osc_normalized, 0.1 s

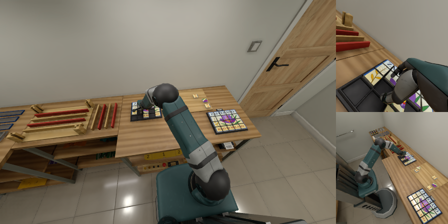R 672 311 48, 6 23 -97, 98 19 11, 35, tips 15 13 125, 15 81 126, 6 44 74. Base. Head -8 51. Camera 15 162 796, 62 -9 -78, -14 -99 0

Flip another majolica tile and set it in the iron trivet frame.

[0.002, -0.171, 0.004, -0.022, 0.013, -0.058, 0.28, 0.000, 0.000, 0.000, 0.000, 0.000, 0.000, 0.000, 0.000, 0.000, 0.000, 0.000, 0.000, 0.000, 0.000]
